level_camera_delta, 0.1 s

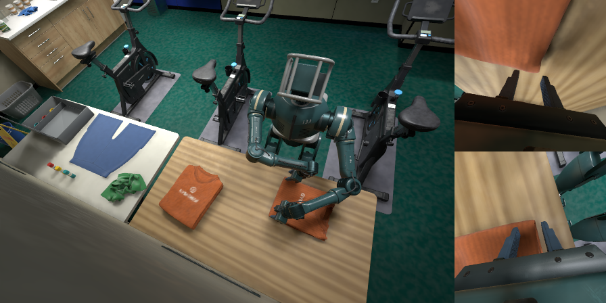R 219 1205 543, -41 88 23, 49 -1 87, 42. L 107 1211 326, -41 88 22, -46 1 -89, 42. Base. Camera 2079, -11 85 52, 99 13 0

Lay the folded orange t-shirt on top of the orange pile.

R500507500 L501506499
